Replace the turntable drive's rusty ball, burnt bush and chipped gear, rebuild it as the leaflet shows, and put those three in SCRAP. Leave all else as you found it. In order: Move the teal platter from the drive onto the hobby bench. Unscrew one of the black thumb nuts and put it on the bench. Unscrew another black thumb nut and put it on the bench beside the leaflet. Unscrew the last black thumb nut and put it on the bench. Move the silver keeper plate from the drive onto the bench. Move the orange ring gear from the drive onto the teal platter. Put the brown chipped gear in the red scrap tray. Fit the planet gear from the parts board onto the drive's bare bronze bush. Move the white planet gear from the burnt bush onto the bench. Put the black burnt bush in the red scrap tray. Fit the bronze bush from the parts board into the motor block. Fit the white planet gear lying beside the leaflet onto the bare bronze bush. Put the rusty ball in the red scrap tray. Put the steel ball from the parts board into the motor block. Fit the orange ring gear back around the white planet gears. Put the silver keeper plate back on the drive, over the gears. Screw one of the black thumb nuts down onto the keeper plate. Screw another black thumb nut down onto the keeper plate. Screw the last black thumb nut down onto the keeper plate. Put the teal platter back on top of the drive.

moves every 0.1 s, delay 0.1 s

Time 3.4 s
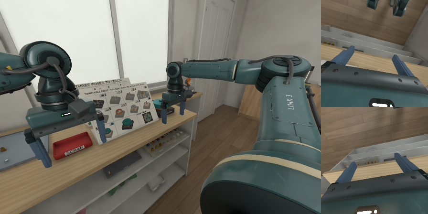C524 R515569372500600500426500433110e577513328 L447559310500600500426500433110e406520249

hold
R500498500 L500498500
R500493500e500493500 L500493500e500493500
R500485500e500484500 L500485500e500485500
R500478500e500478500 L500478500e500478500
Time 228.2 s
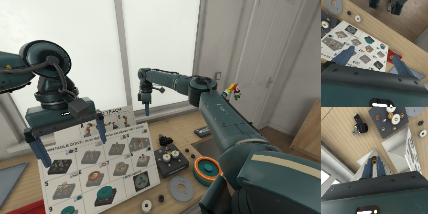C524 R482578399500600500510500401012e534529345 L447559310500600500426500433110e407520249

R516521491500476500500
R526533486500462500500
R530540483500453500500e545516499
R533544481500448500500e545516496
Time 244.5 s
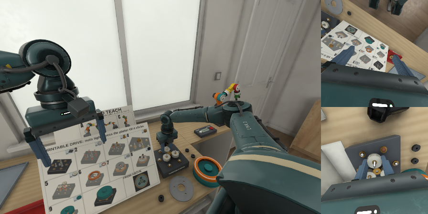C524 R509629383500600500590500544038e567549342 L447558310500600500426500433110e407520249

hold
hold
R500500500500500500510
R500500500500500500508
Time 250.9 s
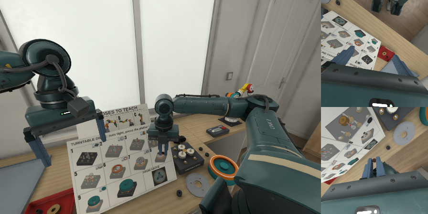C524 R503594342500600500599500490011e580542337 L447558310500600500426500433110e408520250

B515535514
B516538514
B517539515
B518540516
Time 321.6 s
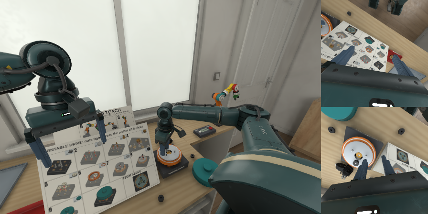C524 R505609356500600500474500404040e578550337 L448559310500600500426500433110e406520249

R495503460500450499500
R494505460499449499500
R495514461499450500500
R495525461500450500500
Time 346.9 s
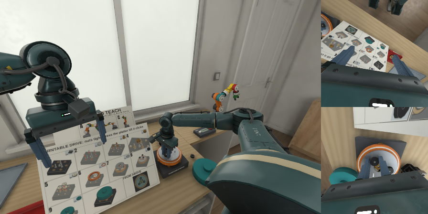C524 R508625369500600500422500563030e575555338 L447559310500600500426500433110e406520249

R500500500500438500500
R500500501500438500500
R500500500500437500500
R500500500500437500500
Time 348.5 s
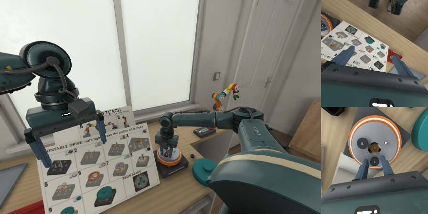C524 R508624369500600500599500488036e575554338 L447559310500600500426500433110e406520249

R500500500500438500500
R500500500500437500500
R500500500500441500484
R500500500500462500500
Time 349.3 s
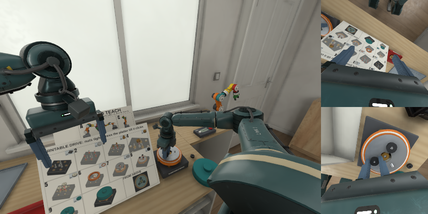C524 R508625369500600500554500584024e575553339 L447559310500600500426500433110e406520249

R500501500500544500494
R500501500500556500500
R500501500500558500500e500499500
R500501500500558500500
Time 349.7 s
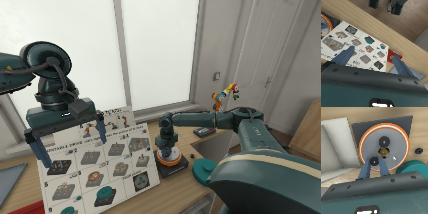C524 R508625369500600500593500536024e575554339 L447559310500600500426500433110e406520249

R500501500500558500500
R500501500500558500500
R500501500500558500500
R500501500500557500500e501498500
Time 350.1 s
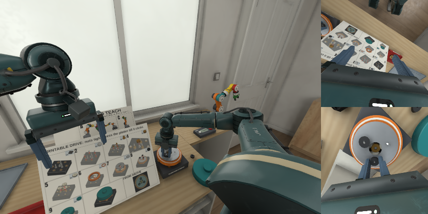C524 R508625369500600500594500465024e575554339 L447559310500600500426500433110e406521249

R500501500500557500500
R500501500500558500500
R500501500500558500500
R500501500500558500500
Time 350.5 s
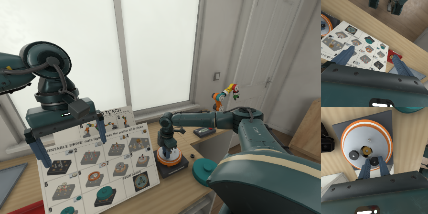C524 R508625369500600500528500404024e575554339 L447559310500600500426500433110e406520249

R500501500500558500500
R500501500500558500500e500499500
R500501500500558501500
R500501500500558501500
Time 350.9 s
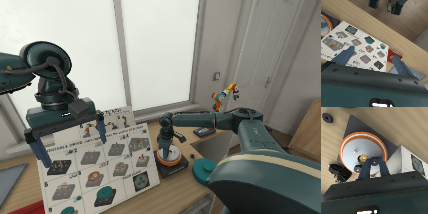C524 R508625369500600500448500414024e575554339 L448559310500600500425500433110e406520249

R500501500500558500500
R500501500499558500500
R500501500499558500500e501497500
R500501500500557500500
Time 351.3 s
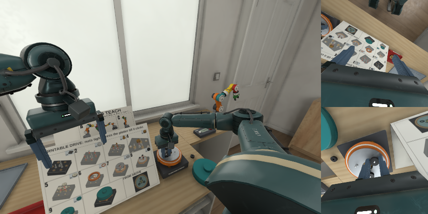C524 R508625369500600500402500480024e575555339 L447559310500600500426500433110e406521249

R500501500500558500500
R500501500500558500500
R500501500500554500500
R500501500500535500500
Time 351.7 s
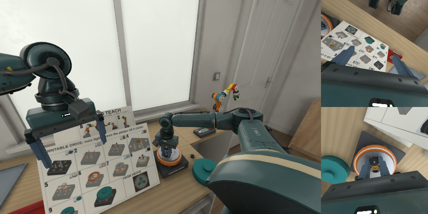C524 R508625369500600500419500558024e575555339 L447559310500600500426500433110e406520249

hold
hold
hold
R500500500500475500512
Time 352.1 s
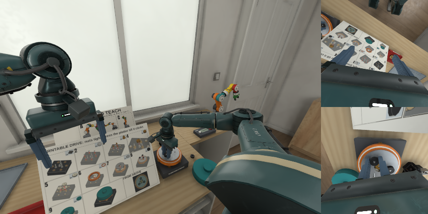C524 R508625369500600500433500574024e575555339 L447559310500600500426500433110e406520249

R500500500500450500500
R500500500500438500500e501497500
R500500500500438500500
R500499500500437500500
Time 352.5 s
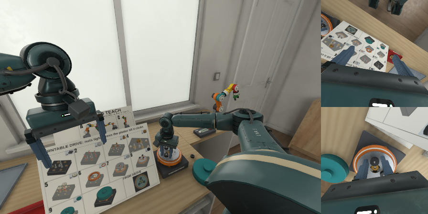C524 R508625369500600500404500527036e575555338 L447559310500600500426500433110e406520249

R500500500500437500500
R500500500500438500500
R500500500500442500484
R500500500500462500500e501496500
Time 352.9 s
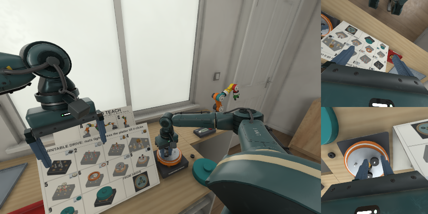C524 R508625369500600500425500434036e575555338 L447559310500600500426500433110e406520249

R500500500500485500500
hold
R500500500500504500500
R500500500500524500495
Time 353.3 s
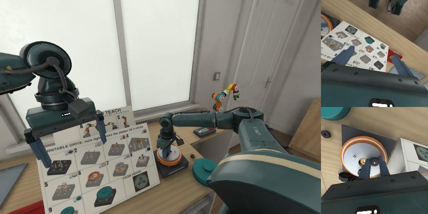C524 R508625369500600500442500418024e575554339 L447559310500600500426500433110e406520249

R500500500500546500500
R500500501500558500500
R500500501500559500500
R500500501500560500500
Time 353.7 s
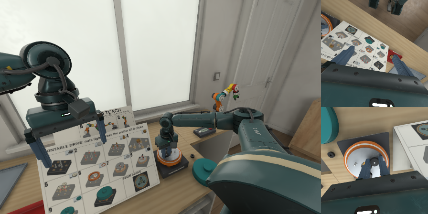C524 R508625369500600500405500469024e575555338 L447559310500600500426500433110e406520249

R500500501500560500500
R500500501500561500500e500499500
R500500501500556500500
R500500501500537500500
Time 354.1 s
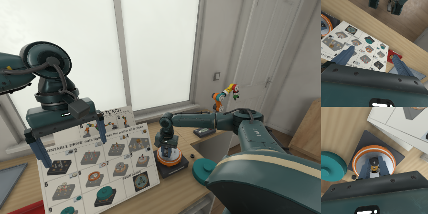C524 R508625369500600500414500551024e575555338 L448559310500600500426500433110e406520249

R501500501500515500500
R500500500500497500500
hold
hold
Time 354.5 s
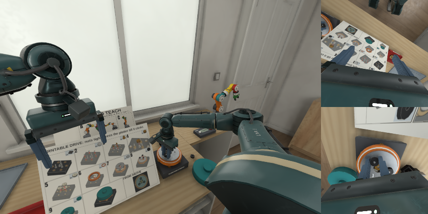C524 R508625369500600500425500566024e575555338 L447559310500600500426500433110e406521249

hold
hold
R500499500500475500512
R500499500500454500490
R500499500500462500500
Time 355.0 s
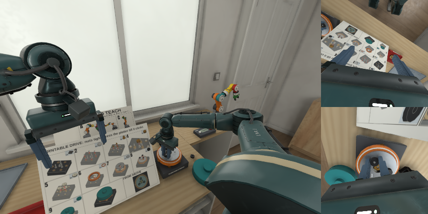C524 R507625369500600500417500556025e575555338 L447559310500600500426500433110e406521249

R500499500500484500490
hold
R500499500500504500500
R500500500500525500500
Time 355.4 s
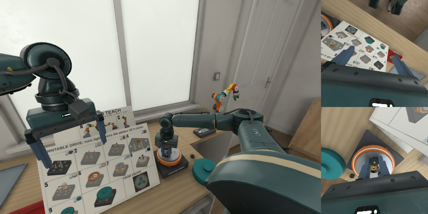C524 R508625369500600500403500525024e575555338 L447559310500600500426500433110e406521249

R500500500500544500500
R500500500500536500500
hold
hold
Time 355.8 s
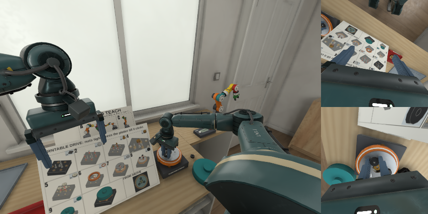C524 R508625369500600500422500562024e575556338 L447559310500600500426500433110e406521249

R500500500500501500500
hold
hold
R500500500500476500513e499496501
R500499500500455500490
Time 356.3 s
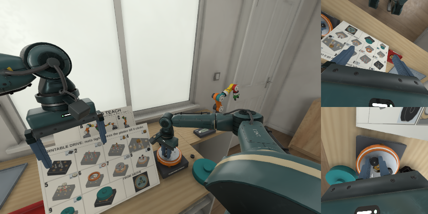C524 R507625369500600500417500556024e575555338 L447559310500600500426500433110e406521249

R500499500500462500490
R500500500500485500487
hold
R500500500500502500500
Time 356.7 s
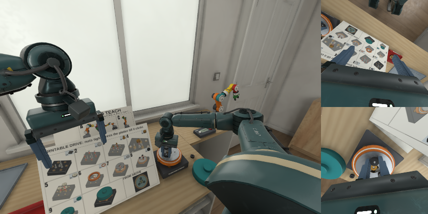C524 R507625369500600500403500525024e575555338 L447559310500600500426500433110e406521249

R500501500500511500500
R500501500500521500500
R500501500500518500500
hold
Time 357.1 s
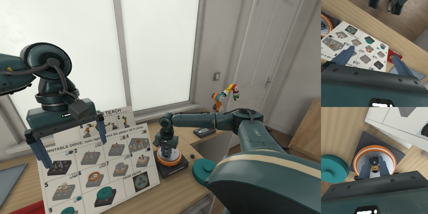C524 R508625369500600500410500543023e575555338 L447559310500600500426500433110e406521249

hold
hold
R500501500500501500512
hold
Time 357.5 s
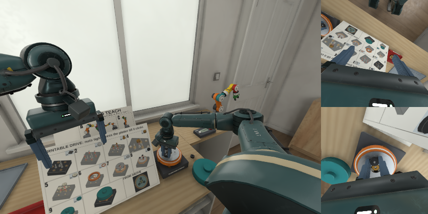C524 R508625369500600500410500544024e575555338 L447559310500600500426500433110e406521249

hold
hold
R500498500
R500496500
R500492500
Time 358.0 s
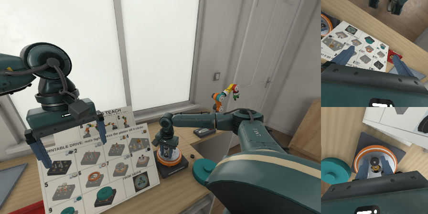C524 R508624369500600500411500545035e575555338 L447559310500600500426500433110e406521249

R500488500
R506484503500493500505
R516482507500480500500
R528484512500467500500
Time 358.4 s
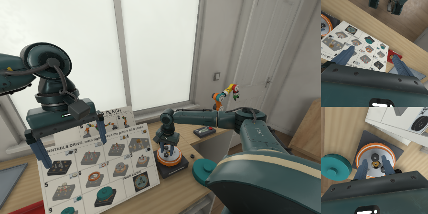C524 R510618370500600500406500533040e578553337 L447559310500600500426500433110e406521249

R538489515500456500500
R544495517500450500500
R546499517500447499500
R545503518501447499500
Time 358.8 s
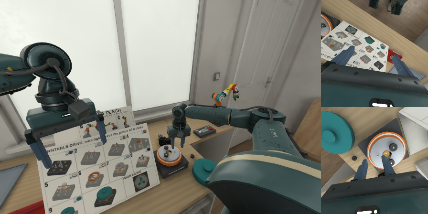C524 R527615376500600500405500467040e586551331 L447559310500600500426500433110e406521249

R545509518501447500500
R542523516500450500500
R537540514500456499500
R526548511501468499500
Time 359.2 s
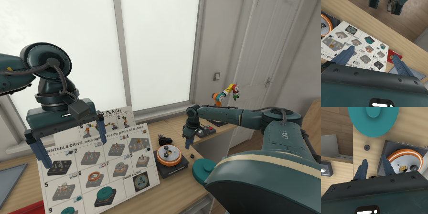C524 R544625383499600500449500414040e591550327 L447559310500600500426500433110e406521249

R514544506501482499500
R505530502500493500500
R501514500
R500504500
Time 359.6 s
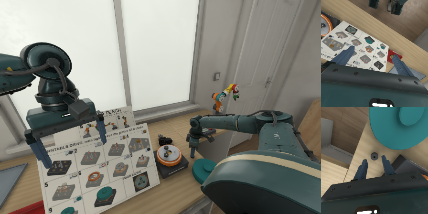C524 R548638385500600500463500407040e589553329 L447559310500600500426500433110e406521249

hold
hold
R501508499
R501516499
R501515499
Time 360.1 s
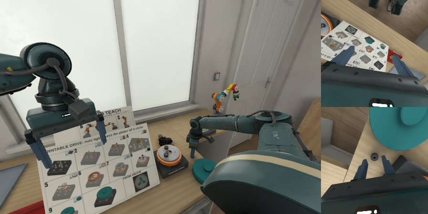C524 R549640384500600500463500407040e588553330 L447559310500600500426500433110e406521249

R500508500501500500479
R500503500
hold
hold
